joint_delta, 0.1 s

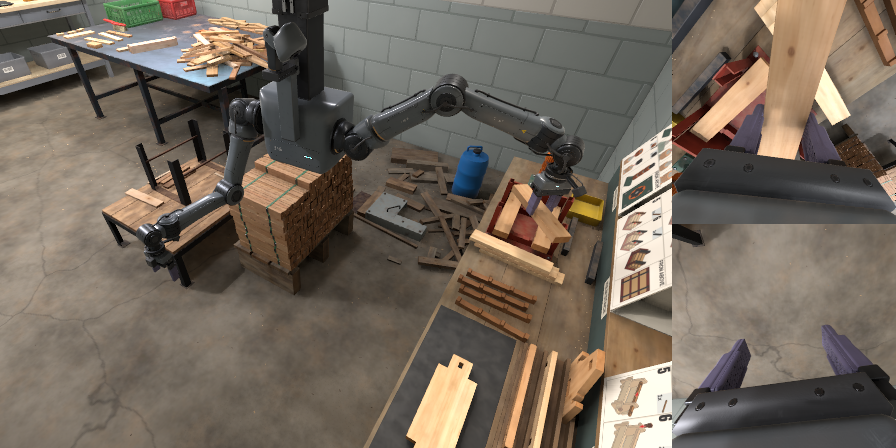R joints 20 4 12 76 0 -96 -13, 536 -358 604, 0 0 -100, 0 100 0, 94. L joints 1 135 -96 65 10 70 -52, 15 857 1028, 0 0 -100, 54 -84 0, 49. Torso joints 270. Base. Camera 1106 679 1746, -67 -33 -66, -45 89 2

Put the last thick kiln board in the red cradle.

R500500499500500500501500 L534490419483577501373490 B500500500
